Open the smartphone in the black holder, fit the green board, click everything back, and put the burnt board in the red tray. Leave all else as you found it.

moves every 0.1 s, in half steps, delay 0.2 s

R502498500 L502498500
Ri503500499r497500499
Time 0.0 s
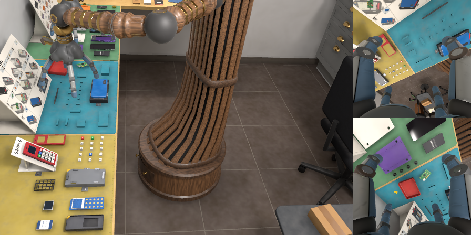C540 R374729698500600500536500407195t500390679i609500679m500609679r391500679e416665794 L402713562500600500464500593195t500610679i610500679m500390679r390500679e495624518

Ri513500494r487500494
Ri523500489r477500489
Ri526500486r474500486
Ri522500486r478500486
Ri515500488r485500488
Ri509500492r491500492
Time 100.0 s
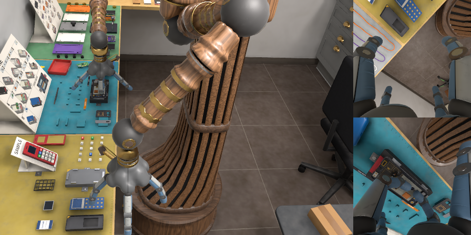C540 R425765616501600500509500400013t500484663i642500662m500517663r358500661e417672718 L477725421500600500491500600195t500610679i610500679m500390679r390500679e541575443

R502482502i503500498
R502470502i505500496
R502454502i504500496e488472502
R502456502i501500499
R502478502
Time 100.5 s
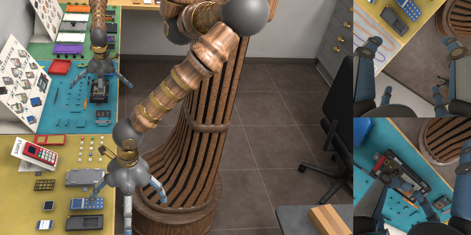C540 R425761616500600500509500400013t500484663i645500659m500517663r355500658e417670718 L477725421500600500491500600195t500610679i610500679m500390679r390500679e541575443

Ri503500497
Ri503500497
hold
Rt500496503m500504503
Rt500476515m500524515
Rt500446521m500556521
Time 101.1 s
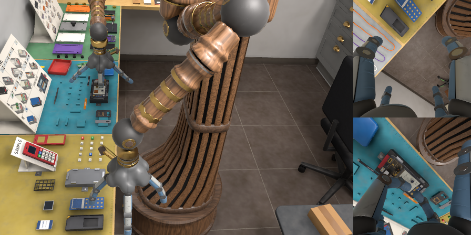C540 R425755616500600500509500400013t500484663i644500660m500517663r354500657e415667719 L477725421500600500491500600195t500610679i610500679m500390679r390500679e541575443

Rt500426515m500580514
Rt500438503m500565503
Rt500457495m500544495
Rt500480495m500519495
hold
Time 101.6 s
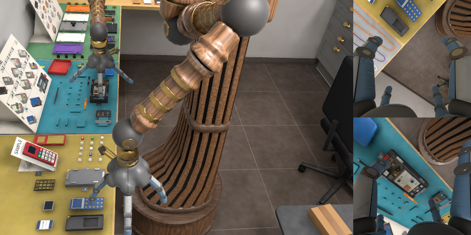C540 R425755616501600500509500400173t500404683i644500660m500597683r354500657e415667719 L477725421500600500491500600195t500610679i610500679m500390679r390500679e541575443

hold
R500498502500504500500t500511500i502500498m500495500
R500496504500508500500t500516500m500489500
R500496504500512500500t500513500m500489500
R500496506500518500500t500507499m500490499
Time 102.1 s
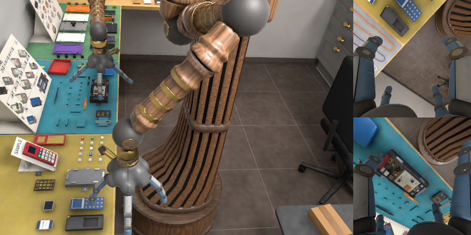C540 R425755616501600500508500400195t500393679i644500660m500608679r354500657e415667719 L477725421500600500491500600195t500610679i610500679m500390679r390500679e541575443

R500498506500520500500t500503500m500490500
R500498506500518500500t500503500m500489500
R498498508500518500500t500505500m500488500
R498498508500520500500t500507500m500489500
R498498508500520500500t500508500m500489500
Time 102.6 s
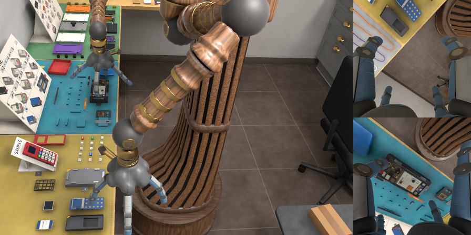C540 R424755617501600500491500400160t500409679i643500661m500588679r354500657e418669720 L477725421500600500491500600195t500610679i610500679m500390679r390500679e541575443

R498498508500518500500t500508500m500488500
R496500510500518500500t500507500m500489500
R496500510500520500500t500507500m500488500
R496498510500520500500t500507500m500488500
R496498512498518500500t500508500m500488500
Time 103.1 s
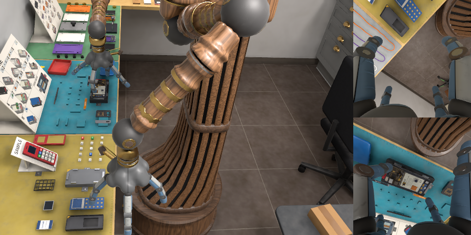C540 R423754620501600500472500404131t500420679i643500661m500571679r354500657e421672723 L477725421500600500491500600195t500610679i610500679m500390679r390500679e541575443

R496498512498518500500t500508500m500488500
R496498512500520500500t500511500m500488500
R496500512500520500500t500512500m500487500
R494500514500518500500t500512500m500487500
R494498514500518500500t500512500m500487500
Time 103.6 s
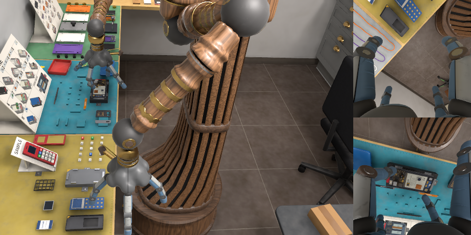C540 R422754622501600499454500411100t500434679i643500661m500554679r354500657e426675726 L477725421500600500491500600195t500610679i610500679m500390679r390500679e541575443

R494498514500520500500t500513500m500487500
R494500514500520500500t500513500m500487500
R494500514500518500500t500513500m500487500e512504510
R494500516500518500500t500513500m500487500e512502512
R494498516500520500500t500513499m500493499e514504512
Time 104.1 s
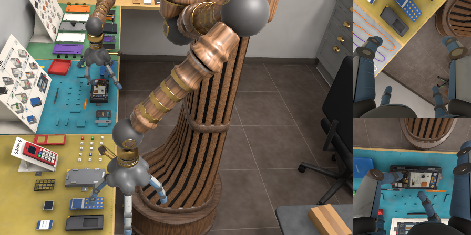C540 R420754625502600499439500421061t500454679i643500661m500535680r354500657e430678729 L477725421500600500491500600195t500610679i610500679m500390679r390500679e541575443

R494498514500520500500t500513500m500495499
R496500514500518500500t500510500
R496500514498518500500t500503498i502500498m500491496r502500502
R496500512498520500500t500502500i503500497m500499500r499500500
R496500510500520500500t500503499m500497499r500500501
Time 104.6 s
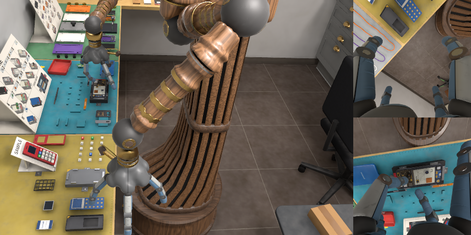C540 R418754629502600498425500433032t500473679i643500661m500524679r354500657e435679732 L477725421500600500491500600195t500610679i610500679m500390679r390500679e541575443

R496500510500520500500t500511496i501500499m500490495r504500504
R496498510500518500500t500501500i504500496m500502501r501500500
R496498512500518500500t500501500i504500496m500498500
R496500510500520500500t500504498i501500499m500494497r501500501
R496500510500520500500t500499502i503500497m500505502r497500497
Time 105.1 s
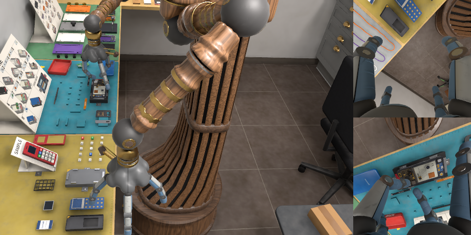C540 R416754631502600497414500448020t500478677i641500662m500518676r358500661e439682735 L477725421500600500491500600195t500610679i610500679m500390679r390500679e541575443

R498500508498518500500t500498502i503500497r497500497
R498500508498518500500i506500494r495500496
R498498508500520500500r497500497
R500498508500520500500
R500500506500518500500r495500496
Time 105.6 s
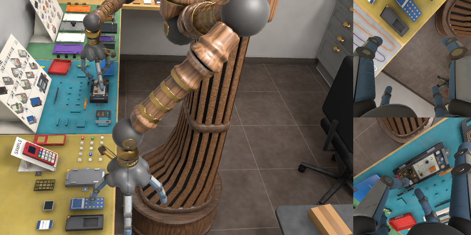C540 R415754633501600496406500465027t500477679i640500663m500523678r359500662e444685736 L477725421500600500491500600195t500610679i610500679m500390679r390500679e541575443

R498500506500518500500r497500497
R498500506500520500500r494500494e508506502
R500500506500520500500
R500500504500514500500r495500496
R500498504498510502500r492500493
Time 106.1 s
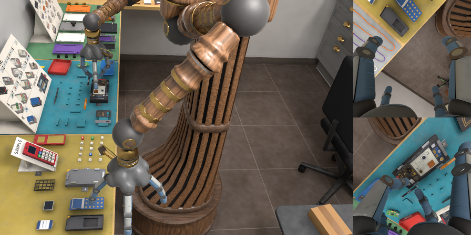C540 R414754635501600496401500484028t500477679i640500663m500524679r360500663e447688736 L477725421500600500491500600195t500610679i610500679m500390679r390500679e541575443

Rr495500496
R502500502500502500500r497500497
R502500502
hold
Rt500503500m500498500
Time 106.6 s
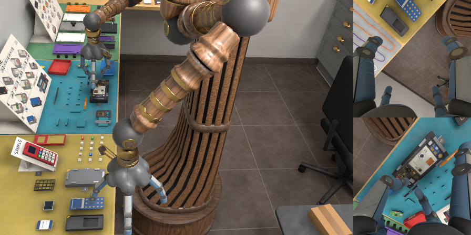C540 R414754635500600496400500490028t500477679i640500663m500524679r355500658e449690736 L477725421500600500491500600195t500610679i610500679m500390679r390500679e541575443

Rt500505500m500492500
Rt500505500m500490500
Rt500505500m500495500
Rt500505500m500495500
Rt500502499i506500495m500496498
Rt500508496i503500497m500487493r505500504
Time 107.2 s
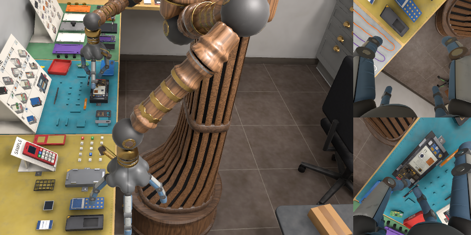C540 R414754635500600496400500490014t500482679i640500663m500516679r354500658e449690736 L477725421500600500491500600195t500610679i610500679m500390679r390500679e541575443

Rt500502499i505500495m500496498r500500501
Rt500506497i500500499m500492496r504500503
Rt500508496i492500506m500490494r507500505
Rt500509495i492500506m500488493r508500506
Rt500496503i504500497m500508504r495500496
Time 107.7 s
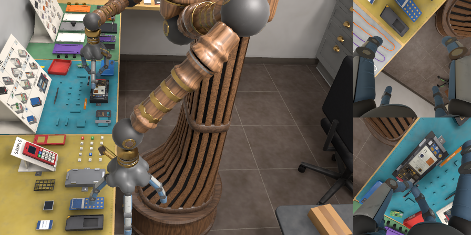C540 R414754635500600496400500490000t500488677i644500659m500508675r357500660e449690736 L477725421500600500491500600195t500610679i610500679m500390679r390500679e541575443

Ri507500494r493500495
hold
Ri503500498r497500498
Ri502500499
hold
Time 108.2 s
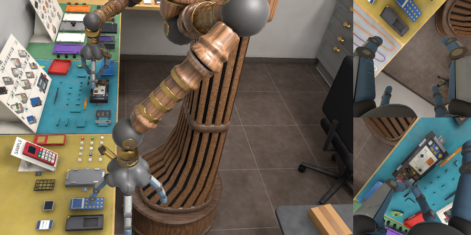C540 R414754635500600496400500490005t500487678i644500659m500512678r356500659e449690736 L477725421500600500491500600195t500610679i610500679m500390679r390500679e541575443

R502502502
R502510502r499500499
R502520502
R502528502
R502532502
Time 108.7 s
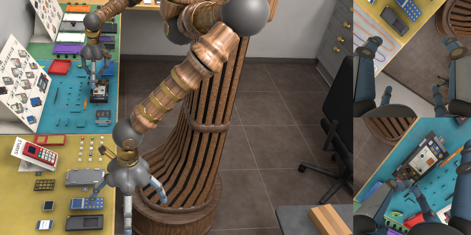C540 R414755635500600496400500490008t500486679i646500657m500514678r355500659e449690736 L477725421500600500491500600195t500610679i610500679m500390679r390500679e541575443

R502526502
R502518502
R502508500
hold
hold
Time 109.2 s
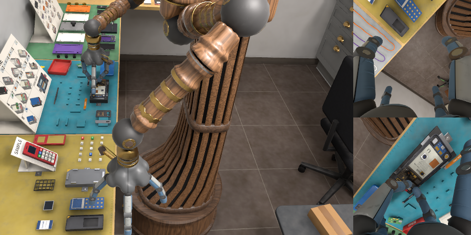C540 R414762635501600496400500490008t500486679i646500657m500514678r355500659e451692735 L477725421500600500491500600195t500610679i610500679m500390679r390500679e541575443

Rm500502502
Rt500503500
Rt500505500m500502501
Rt500505500
Rt500505500
Rt500503498m500496498r499500499
Rt500509493i496500503m500485492r502500502
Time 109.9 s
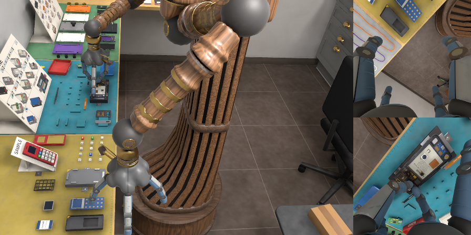C540 R414762635500600496400500490003t500490679i646500657m500512678r355500659e451693735 L477725421500600500491500600195t500610679i610500679m500390679r390500679e541575443

Rt500515489i492500507m500476485r506500505
R502500502t500515489i492500507m500475483r509500507
Ri492500506r509500507
Ri492500506r507500505
R500500502i492500505
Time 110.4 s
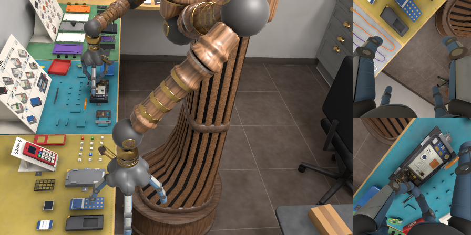C540 R414763635500600496400500490000t500493677i642500662m500511677r360500663e451693735 L477725421500600500491500600195t500610679i610500679m500390679r390500679e541575443

Ri492500505r501500501
R498500502i492500505
Ri492500505
Ri492500504
R500500502
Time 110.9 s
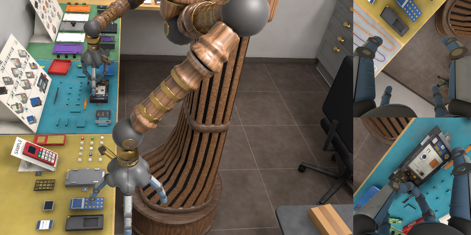C540 R414763635500600496400500490000t500493677i628500671m500511677r371500671e451693735 L477725421500600500491500600195t500610679i610500679m500390679r390500679e541575443

hold
Ri496500502
hold
hold
hold
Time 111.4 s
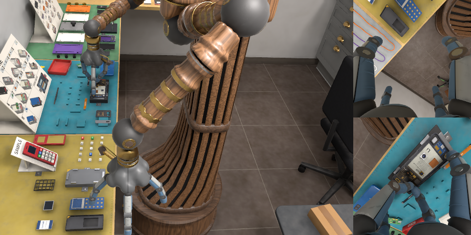C540 R414763635500600496400500490000t500493677i620500675m500510677r371500671e451693735 L477725421500600500491500600195t500610679i610500679m500390679r390500679e541575443

R500498502500504500500
R500496502500508500500
R502498500500508500500
R502498502500508500500
hold
